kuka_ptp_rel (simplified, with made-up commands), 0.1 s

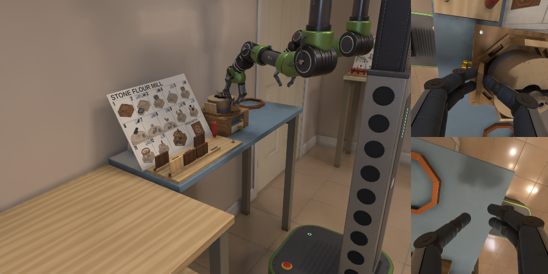R joints 29 -8 102 32 -70 124, 435 -357 962, 0 0 -100, -93 -38 0, 26, tips 0 -22 146, 12 20 147, -12 21 147. L joints -26 -7 101 -22 -54 -146, 474 73 968, 9 -2 -100, 100 2 9, 7, tips 0 13 145, 12 -11 147, -12 -11 146. Torso joints 834. Base. Camera -306 1272 1387, 57 -73 -38, -79 -61 -3

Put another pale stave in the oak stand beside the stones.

R: GRIP(25.8)
L: PTP_REL {A1 0.25, A2 0.07, A3 0.26, A4 0.28, A5 -0.22, A6 -0.44}
L: GRIP(8.9)
